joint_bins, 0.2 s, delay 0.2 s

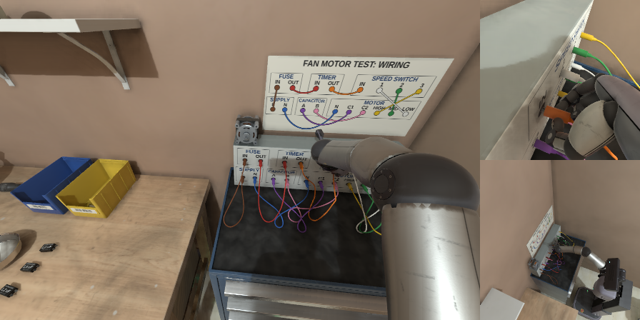R joints 129 6 4 71 117 44 -35, 671 -272 1092, 58 5 -82, -6 -99 -11, 0, tips 11 30 89, 15 48 91, 5 38 53, -9 36 46. Torso joints 844. Base. Head 6 38. Camera 132 8 1530, 79 8 -61, 10 -100 0

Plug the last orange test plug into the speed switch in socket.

134 127 125 140 125 124 135 0 128 128 128 128 128 128 128 128 128 128 128 128 128 128 128 128 128 128
